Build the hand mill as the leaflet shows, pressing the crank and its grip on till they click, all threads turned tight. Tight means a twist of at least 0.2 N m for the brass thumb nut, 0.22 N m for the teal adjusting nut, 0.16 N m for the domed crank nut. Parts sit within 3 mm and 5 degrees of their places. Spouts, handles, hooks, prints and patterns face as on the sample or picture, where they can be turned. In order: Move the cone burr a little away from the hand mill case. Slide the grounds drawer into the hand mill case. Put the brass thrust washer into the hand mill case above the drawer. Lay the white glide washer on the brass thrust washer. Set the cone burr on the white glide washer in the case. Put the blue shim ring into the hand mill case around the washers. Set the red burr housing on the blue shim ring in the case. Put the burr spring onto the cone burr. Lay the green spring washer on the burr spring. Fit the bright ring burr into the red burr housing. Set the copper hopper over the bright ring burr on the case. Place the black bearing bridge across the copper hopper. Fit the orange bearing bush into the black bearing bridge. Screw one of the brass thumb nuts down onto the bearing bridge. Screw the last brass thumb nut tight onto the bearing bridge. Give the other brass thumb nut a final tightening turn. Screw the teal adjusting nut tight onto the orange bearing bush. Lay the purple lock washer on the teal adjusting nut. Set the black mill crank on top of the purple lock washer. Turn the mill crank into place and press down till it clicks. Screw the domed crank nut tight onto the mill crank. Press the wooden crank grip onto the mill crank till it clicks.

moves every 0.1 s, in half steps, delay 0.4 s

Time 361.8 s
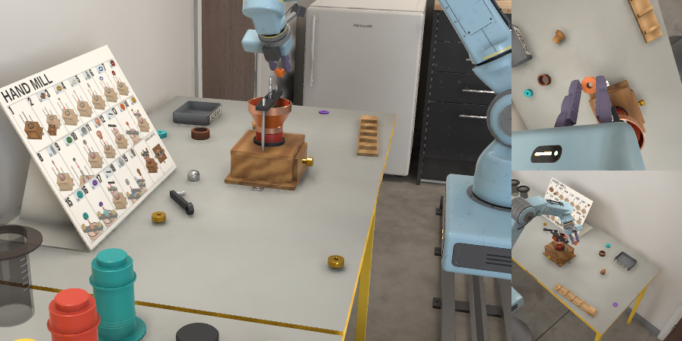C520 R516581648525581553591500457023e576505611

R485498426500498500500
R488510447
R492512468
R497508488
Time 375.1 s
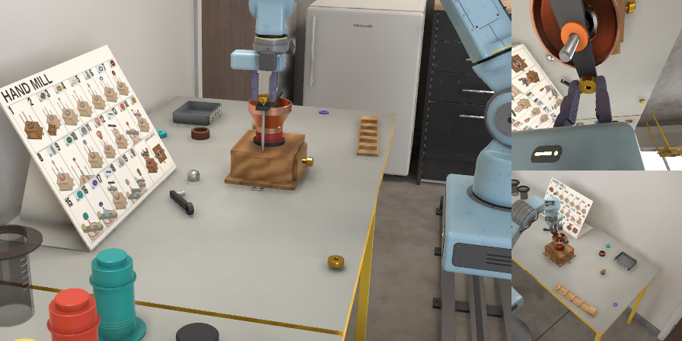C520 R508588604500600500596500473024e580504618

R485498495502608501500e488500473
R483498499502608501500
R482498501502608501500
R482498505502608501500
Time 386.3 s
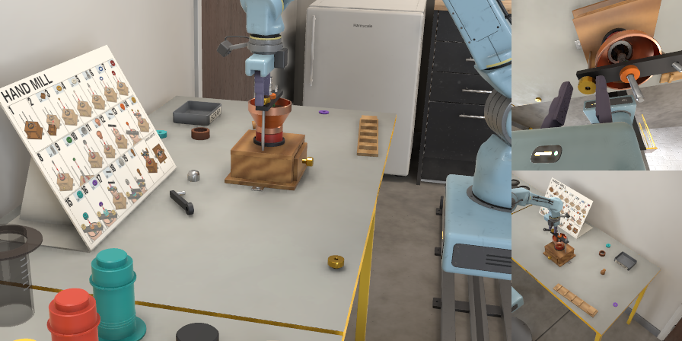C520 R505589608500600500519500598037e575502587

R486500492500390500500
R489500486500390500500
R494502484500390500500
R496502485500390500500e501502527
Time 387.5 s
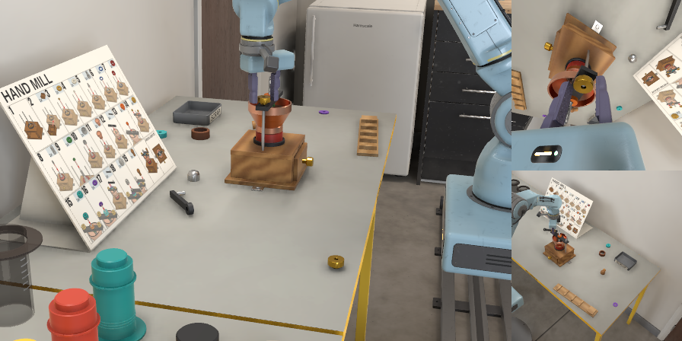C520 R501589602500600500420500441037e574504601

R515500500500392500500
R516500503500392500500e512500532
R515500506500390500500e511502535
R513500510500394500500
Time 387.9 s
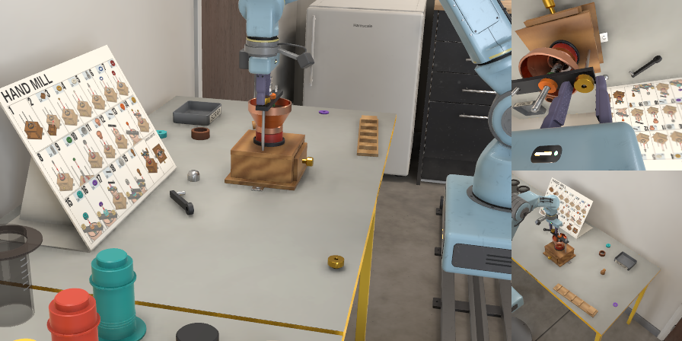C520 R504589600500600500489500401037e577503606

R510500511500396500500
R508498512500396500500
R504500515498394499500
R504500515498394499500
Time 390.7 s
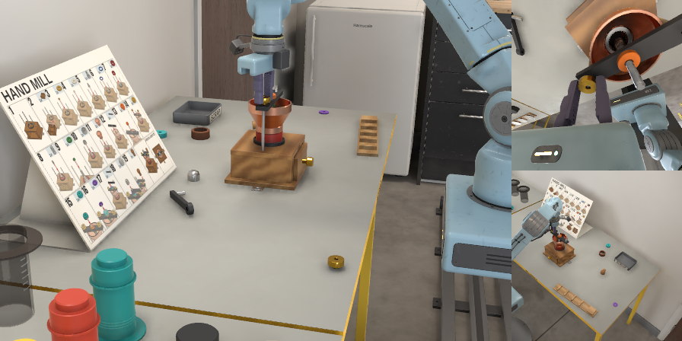C520 R506589607500600500562500579024e579512634

R499500488501604498500
R494500489500604500500
R492500488500606500500
R490500489501606498500
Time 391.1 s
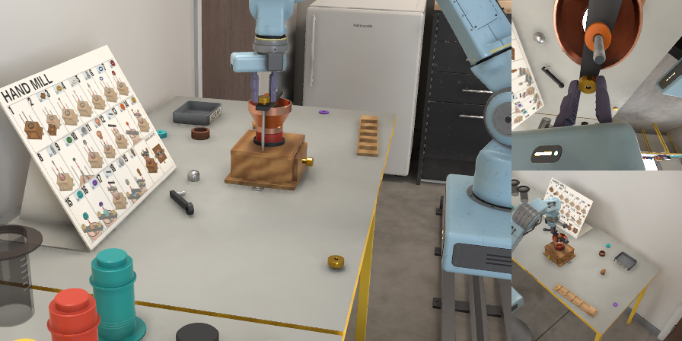C520 R508589605500600500599500511024e580506623

R489500491501608498500
R485500494500610500500
R485500495502608501500
R483500499502610501500
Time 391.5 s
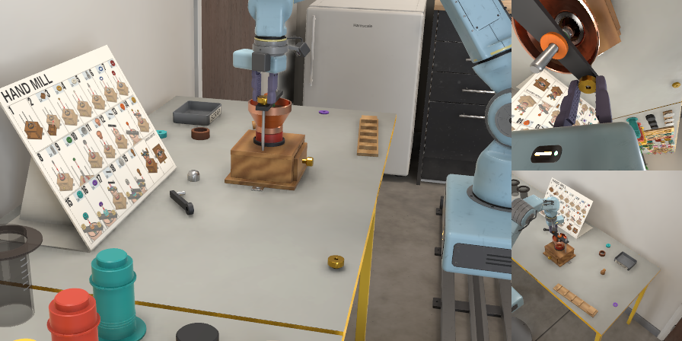C520 R507589602500600500578500437024e580503615

R482500501502610501500e488502482
R483500504502610501500
R484500506502610501500
R485500509502608501500
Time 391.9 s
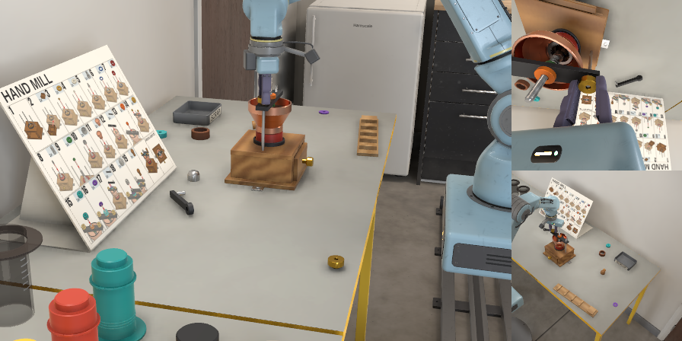C520 R505589601500600500507500400024e578503608

R486500511500610500500
R490500513500610500500
R492500514502608501500
R495500515503608499500
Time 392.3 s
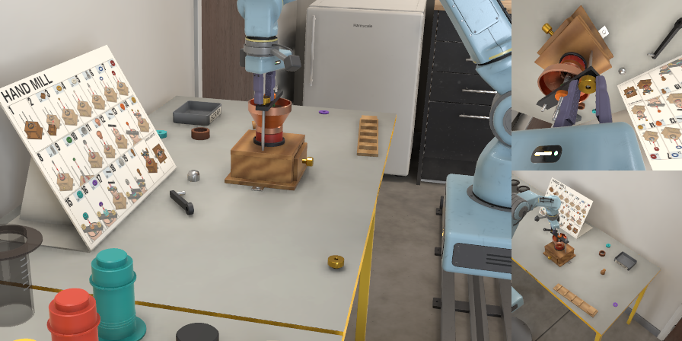C520 R503589602500600500431500427024e576503604

R498500514503610499500
R501500513502610501500
R503500512502610501500e500498485
R506500511502610501500
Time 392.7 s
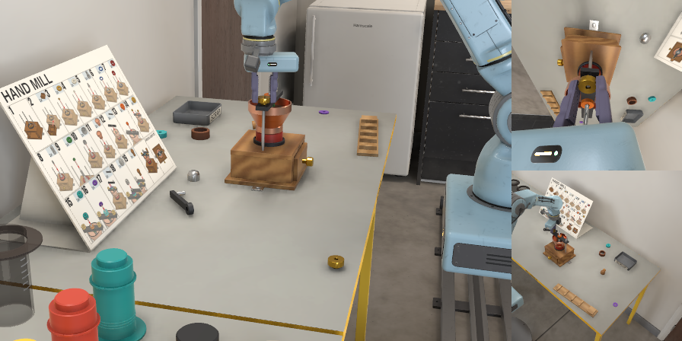C520 R502589604500600500400500501024e575503599

R507500510500610500500
R508498506502610501500
R509498504502606501500
R508498501502592501500
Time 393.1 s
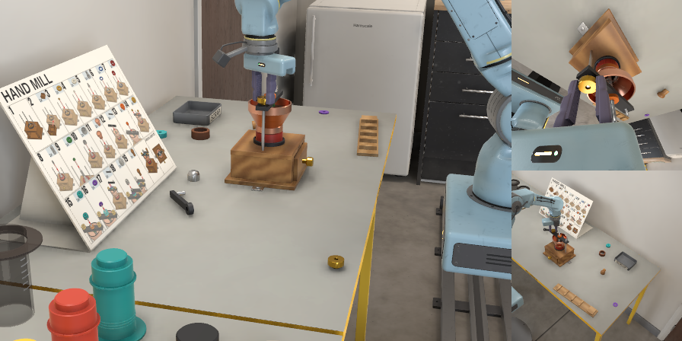C520 R502589606500600500433500574024e574503594

R506498501502572501500
R503498499500540500500
R500498500
hold
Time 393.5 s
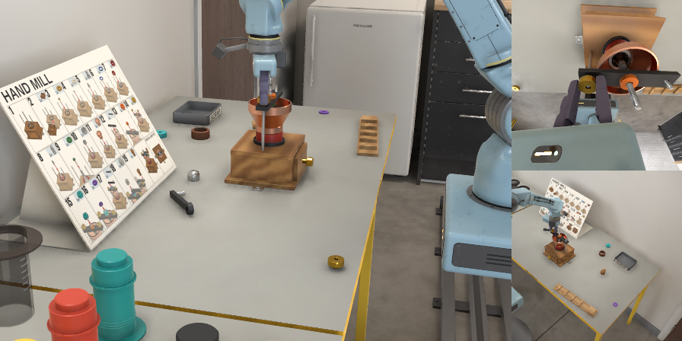C520 R505589607500600500507500600024e575502589

R499498502502500501500
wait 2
R499498502500500500513
hold
R500500500
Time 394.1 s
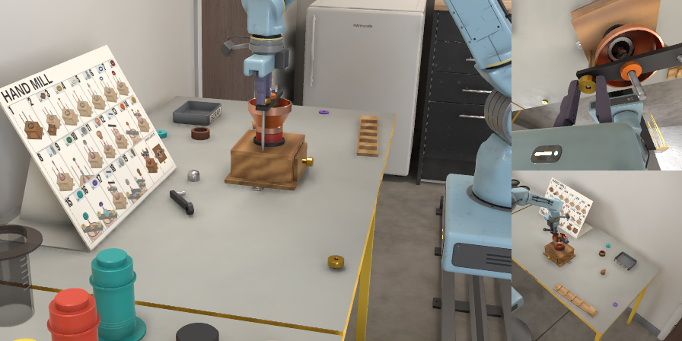C520 R505589607500600500532500595024e575502586

hold
R500502500500494500500
R498502504500472500500
R494500508500444500500
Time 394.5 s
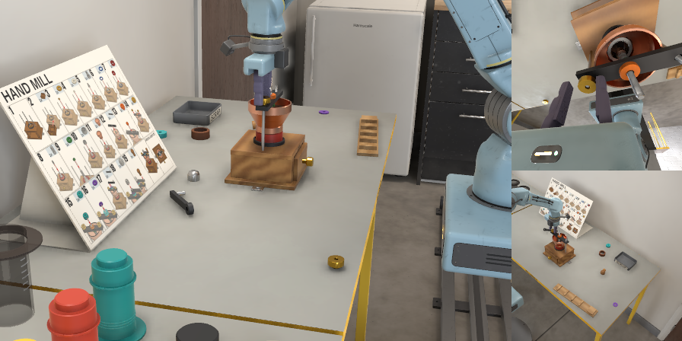C520 R505589607500600500532500595037e575502586

R489500506500418500500
R487500501500398500500
R485500495500390500500
R485500494500390500500
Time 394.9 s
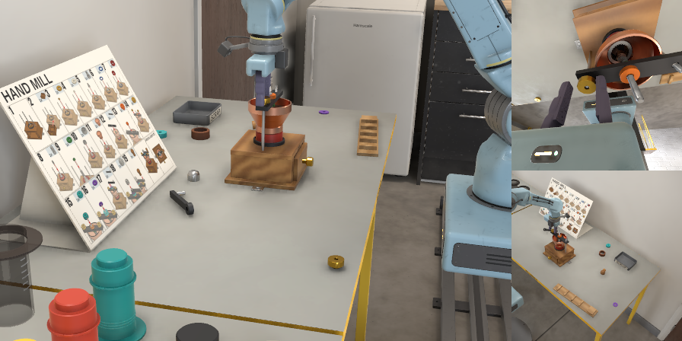C520 R505589608500600500518500598037e575502587

R487502490501390498500e496506529
R490500487500388500500
R493500486500388500500
R496500485500390500500
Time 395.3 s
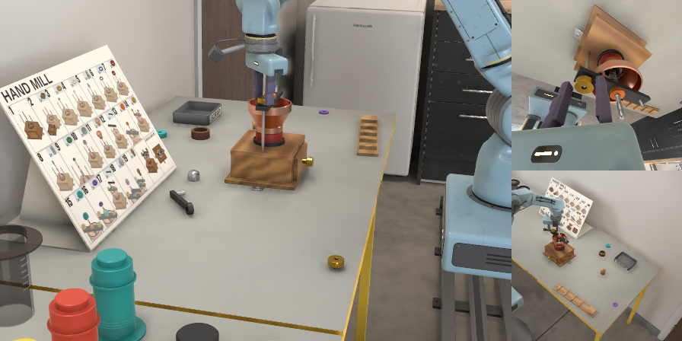C520 R502589608500600500445500584037e574503592

R498502484501392498500
R503500484500390500500
R507500484498388499500
R510500487500390500500
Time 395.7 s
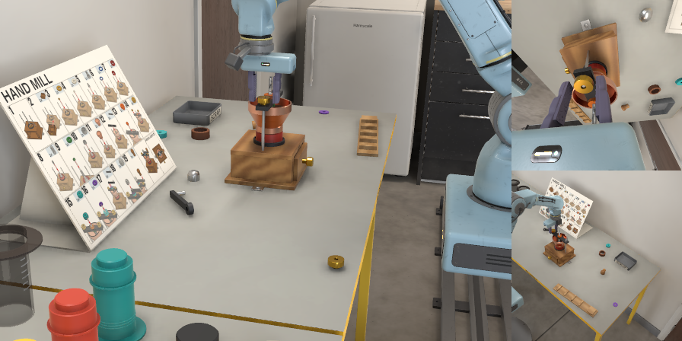C520 R500589605500600500401500515037e574503598

R511500490500390500500
R513498490500388500500
R515500496500388500500e511498529
R517500496500388500500e512500532
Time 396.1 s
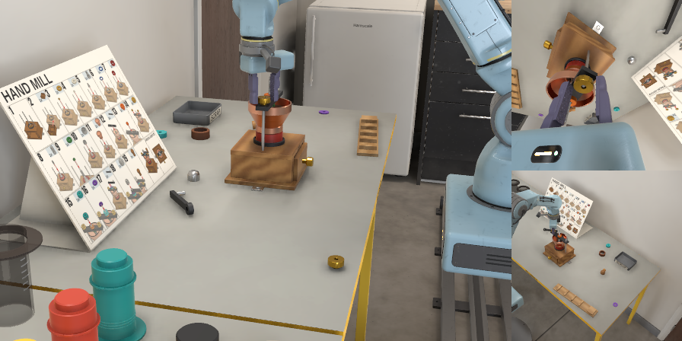C520 R501589602500600500422500438037e574504602

R517500501500388500500
R516500503500388500500
R514500508500392500500
R513500510498394499500
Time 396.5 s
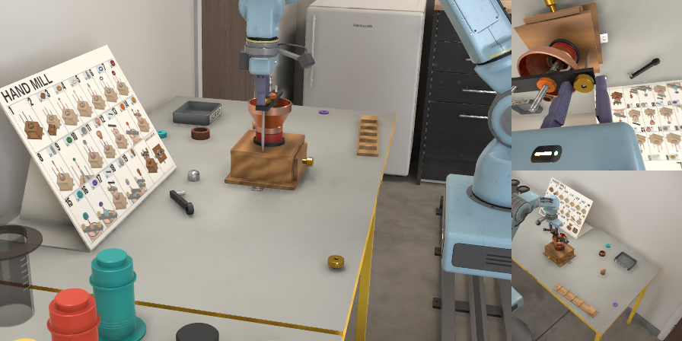C520 R504589600500600500493500400037e577503606

R510500511498394499500
R507500514499396502500
R504500515499396502500
R502500516500396500500
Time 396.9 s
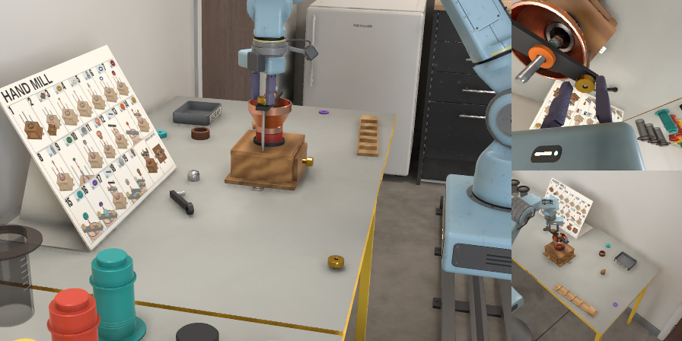C520 R507589601500600500569500428037e579503612

R496500514500406500500e497516536
R492500508500424500483e493516532
R492500503500452500500
R496500500500480500500
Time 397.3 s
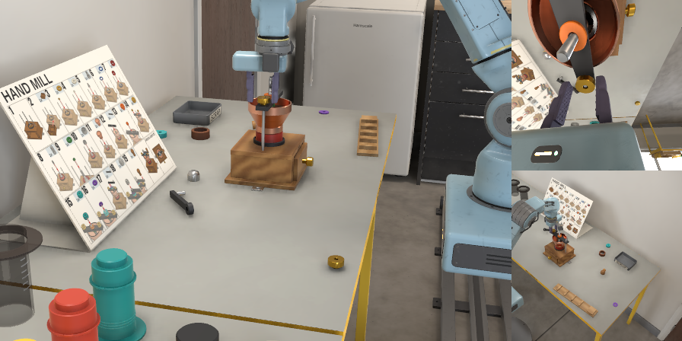C520 R509589604500600500600500498037e581504619

R497500501500496500491
hold
hold
hold
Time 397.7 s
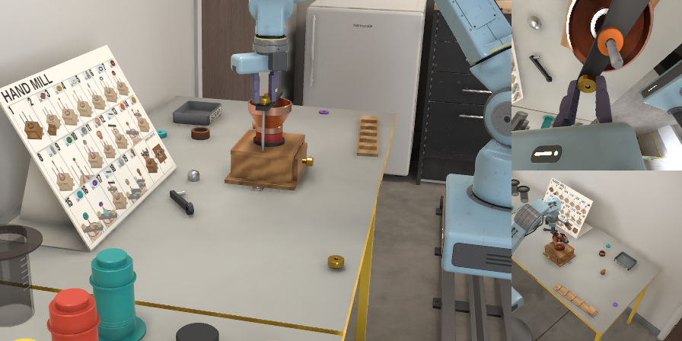C520 R507589605500600500589500545025e580507625

R501500498500520500500
R500500496500548500500
R501500494500574500500
R500500491500594500500
R496500489500604500500
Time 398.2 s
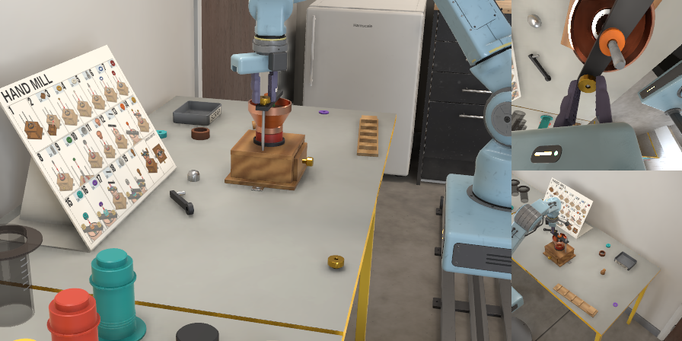C520 R507589605500600500589500545024e580507625

R494500489500606500500
R493500490500606500500
R491500492501606498500
R488500493501608498500e490500474
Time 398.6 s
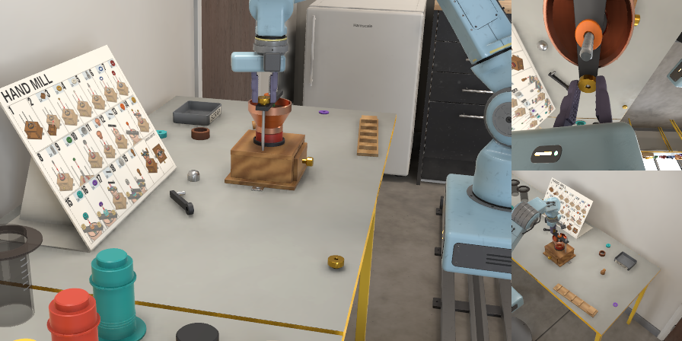C520 R508589604500600500600500497024e580505620

R487500494500610500500e491500476
R486500496502610501500e489500475
R485502500502610501500
R484502502500608500500
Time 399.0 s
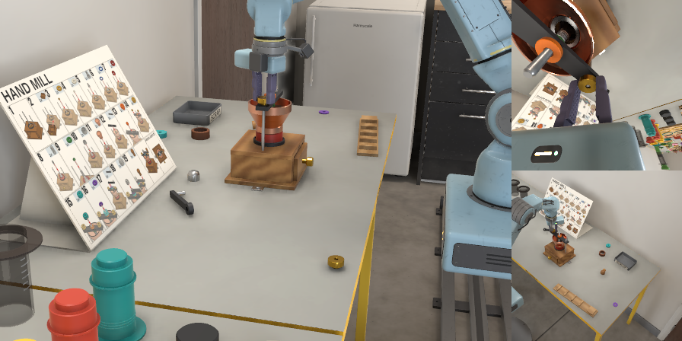C520 R507589602500600500568500426024e579503613

R485502504500610500500
R486502507502610501500
R488502508502608501500
R489502510500610500500
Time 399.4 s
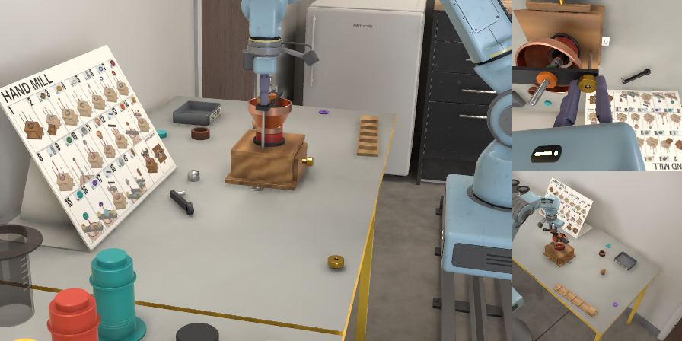C520 R504589601500600500492500400024e577503608

R491502511500610500500
R494502513500610500500
R496502514500610500500
R499502513500610500500e496500483
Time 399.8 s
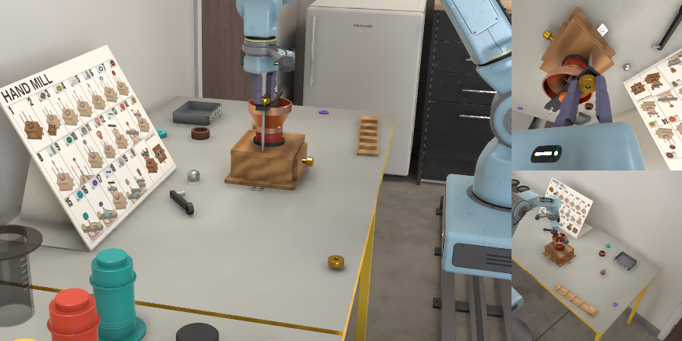C520 R502589602500600500422500437024e575503602

R501502512503612499500e498500484
R504502511501610498500e498500479
R505502509500610500500e500498476
R508500508502610501500e502496475
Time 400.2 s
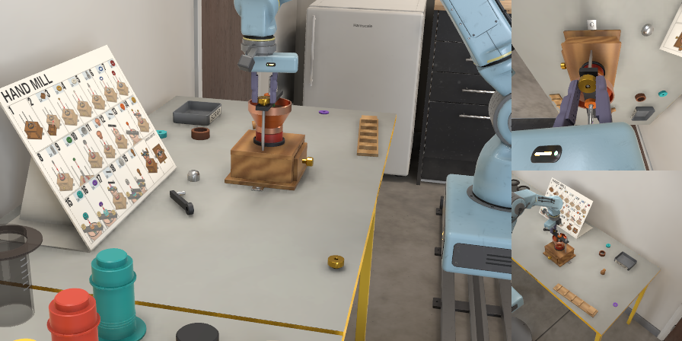C520 R502589604500600500401500514024e574503598

R508500506502610501500
R507500503502600501500
R506500501502584501500
R504500500502556501500
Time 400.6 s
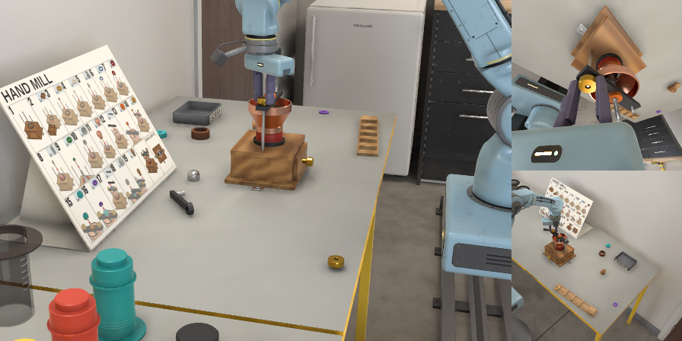C520 R503589607501600500443501582024e574503593

R500500500502526501500
hold
hold
R497500501502500501511
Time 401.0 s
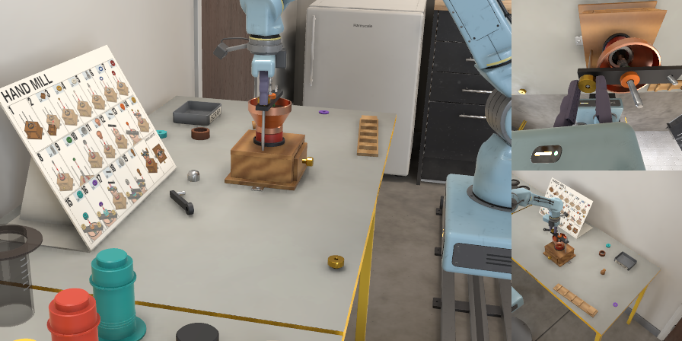C520 R505589607501600499512500599024e575502588

hold
hold
hold
R500498500
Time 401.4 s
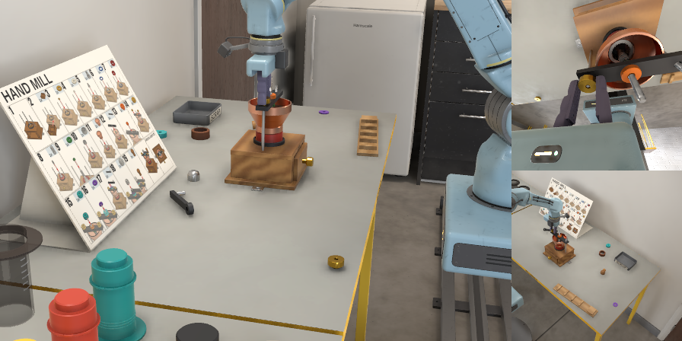C520 R505589607501600499523500597024e575502587

R501488503
R503474503500500500508
R504454500500498500500
R504444486500490500500
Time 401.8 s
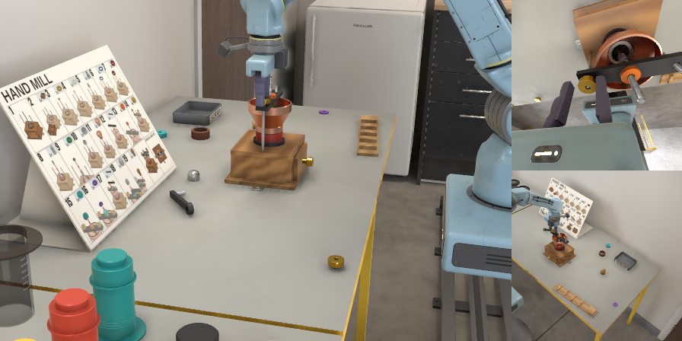C520 R505589607500600500523500597035e575502587

R510466452500472500500
R518500418500454500500
R523524399500444500500
R523536397500438500500
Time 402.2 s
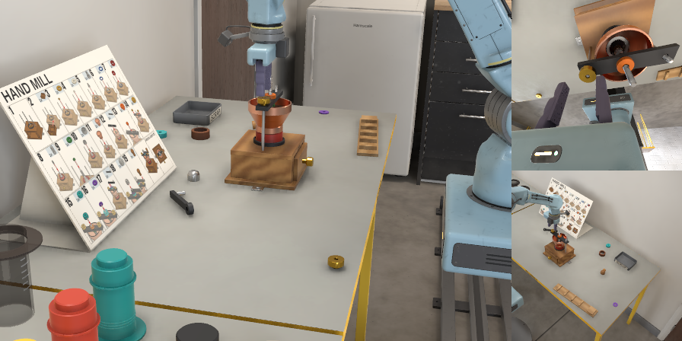C520 R506582607500600500521500598043e577501587

R522542396498438499500
R522546394498438499500
R523548399500438500500
R523548399500438500500
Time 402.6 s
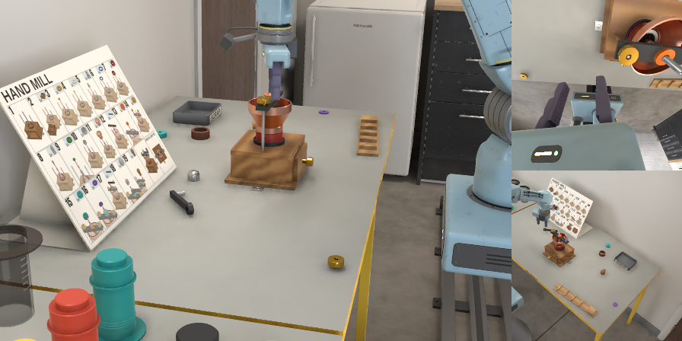C520 R510582590500600500487500599043e583498583

R523548399500440500500
R523550399500438500500e478516475
R522552400500438500500
R523554403498438499500
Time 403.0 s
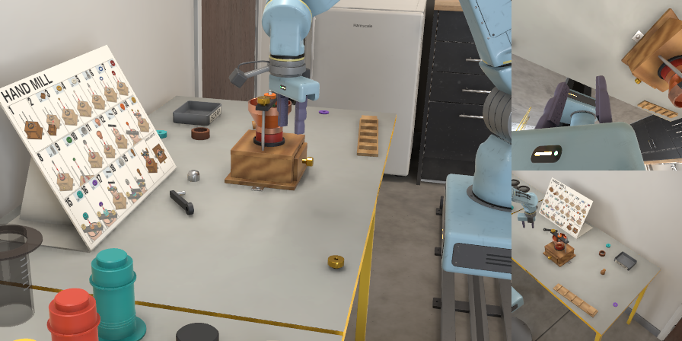C520 R515593567500600500442500582043e583498578

R523552399498438499500
R523552399500438500500
R521552402500440500500
R521550407500442500500
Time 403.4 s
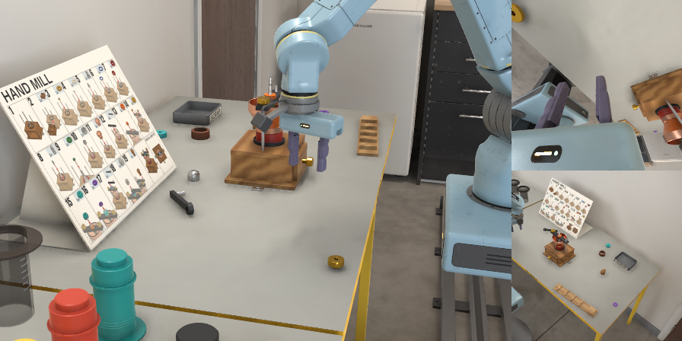C520 R520604545500600500412499547043e579501571

R519544417500448500500
R517534431500458500500
R510524452500470500500
R507514470500482500500
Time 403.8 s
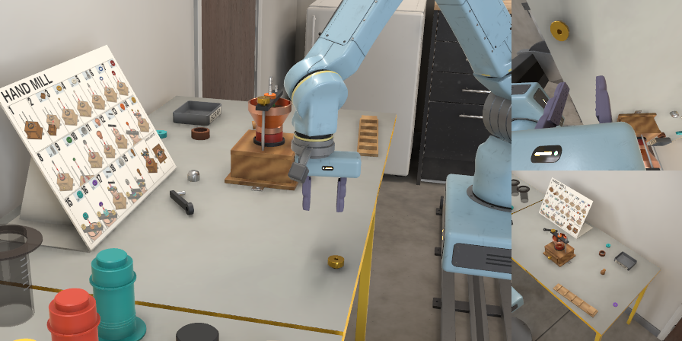C520 R525615524500600500400500502043e572508562

R501506487500492500500
hold
R500500500
hold
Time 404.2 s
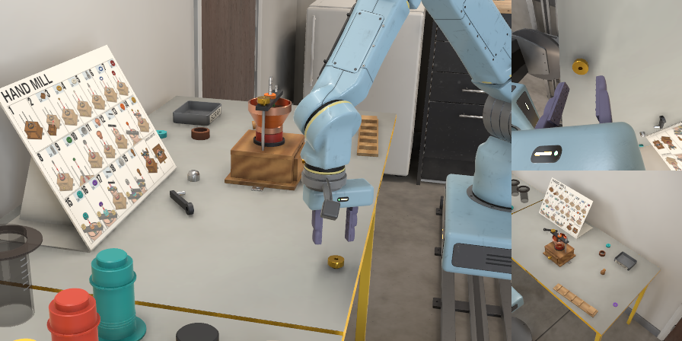C520 R528622510500600500403500474043e568514553

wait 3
R504510502
R509522504
R514532504
R514534504
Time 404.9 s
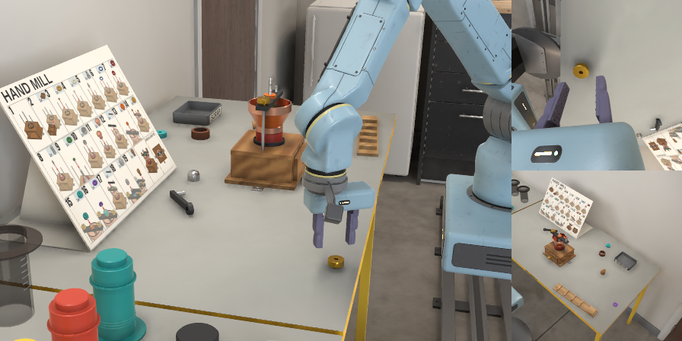C520 R528622509500600500404500472043e568515552

R510530502
R506522501500500500460
R504512502500500500460
R502502501500500500460
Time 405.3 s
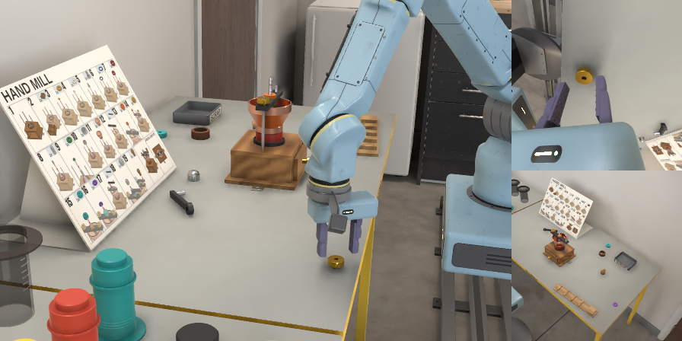C520 R530627510500600500404500472043e567516551

R500498500500500500467
hold
R500500500
R500498500
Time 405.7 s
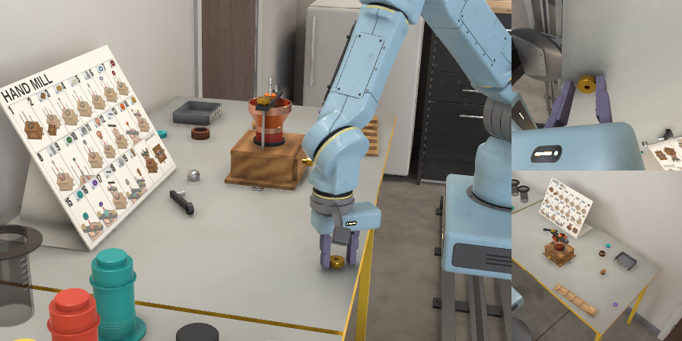C520 R531631510500600500404500472027e566518549

R499486502500498500500
R500470504498494499500
R499454517498482499500e509474539
R496442533500470500500e512466553
